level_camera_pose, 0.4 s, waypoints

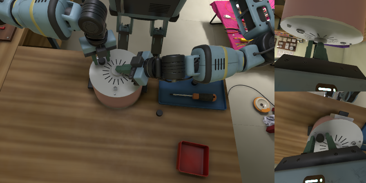R -95 582 380, 0 100 1, 93 0 37, 36. L -25 570 334, -80 54 25, -31 -2 -95, 0. Base. Camera 730, 6 92 40, 100 -7 0
R476645345500600501593500537036 L494643333420554525469498405000 B500500500

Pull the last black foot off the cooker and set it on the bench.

R476645344500600501593500537000 L494647334422557525469500405000
